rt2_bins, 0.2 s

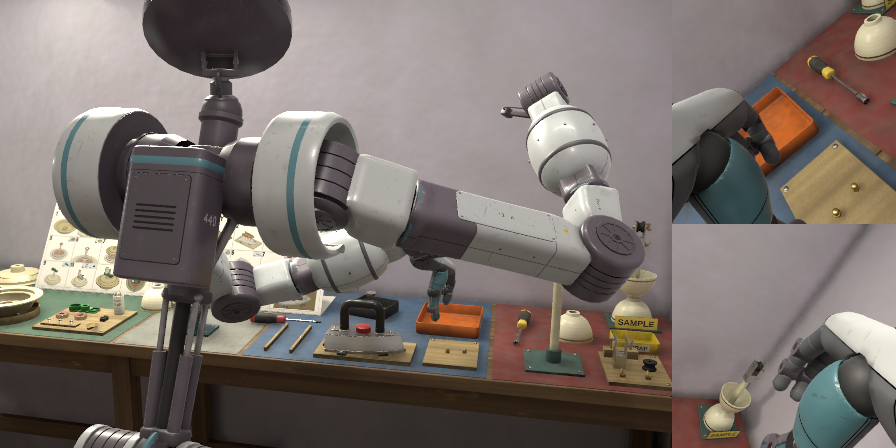R 764 -562 483, 33 -17 -93, 83 -41 37, 46, tips 22 25 153, 34 91 155, 9 91 154. L 684 -271 123, 6 -2 -100, -99 10 -6, 38, tips 22 -14 150, 25 -91 136, 8 -54 93. Base. Camera -988 -625 677, 92 35 -20, 35 -93 0

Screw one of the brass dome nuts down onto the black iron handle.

0 128 128 128 128 128 128 156 128 128 128 128 128 128 128 128 128 130 123 107 132 134 125 202 129 123 120 128 134 129 128 128 128 128 128 128
